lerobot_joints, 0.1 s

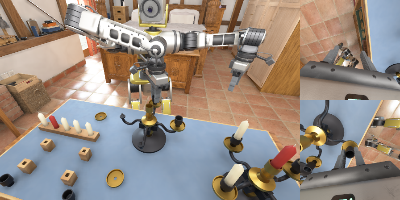R joints 120 18 -113 99 118 -75 147, 408 -35 147, 0 0 -100, -97 -25 0, 26. L joints 113 75 -98 114 -79 100 -100, 370 340 166, 0 0 -100, 66 -75 0, 67. Torso joints 350. Base. Camera 889 -120 488, -80 10 -59, 12 99 1
{"right_j1.pos": 120.4, "right_j2.pos": 17.8, "right_j3.pos": -112.8, "right_j4.pos": 99.0, "right_j5.pos": 117.8, "right_j6.pos": -74.6, "right_j7.pos": 147.0, "right_grip.pos": 24, "left_j1.pos": 113.2, "left_j2.pos": 74.9, "left_j3.pos": -98.4, "left_j4.pos": 113.7, "left_j5.pos": -78.7, "left_j6.pos": 100.5, "left_j7.pos": -99.6, "left_grip.pos": 61, "t1.pos": 349.7, "forward.pos": 0.0, "left.pos": 0.0, "turn_left.pos": 0.0}

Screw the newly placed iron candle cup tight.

{"right_j1.pos": 118.6, "right_j2.pos": 18.4, "right_j3.pos": -110.7, "right_j4.pos": 99.0, "right_j5.pos": 116.0, "right_j6.pos": -76.3, "right_j7.pos": 135.3, "right_grip.pos": 37, "left_j1.pos": 113.2, "left_j2.pos": 74.8, "left_j3.pos": -98.4, "left_j4.pos": 113.7, "left_j5.pos": -78.7, "left_j6.pos": 100.5, "left_j7.pos": -99.5, "left_grip.pos": 61, "t1.pos": 349.8, "forward.pos": 0.0, "left.pos": 0.0, "turn_left.pos": 0.0}
